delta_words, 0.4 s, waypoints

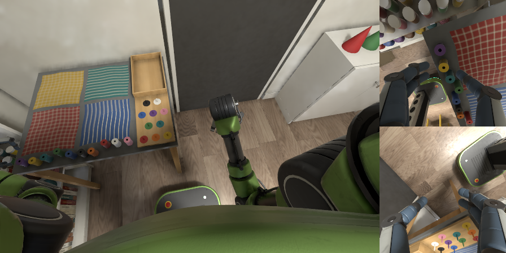R 128 674 354, 0 100 0, -33 0 -94, 60, tips 0 -39 145, 12 38 146, -12 38 146. L -747 689 202, 0 100 0, 22 0 98, 52, tips 0 35 146, 12 -34 147, -12 -34 147. Base. Camera 808, 0 90 44, 100 0 0

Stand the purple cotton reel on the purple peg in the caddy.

R right 0 tipaway 0 open 1t500499500i500501500m500501500 L left 35 down 22 near 4 tipaway 0i500500500m500500500 B500500500
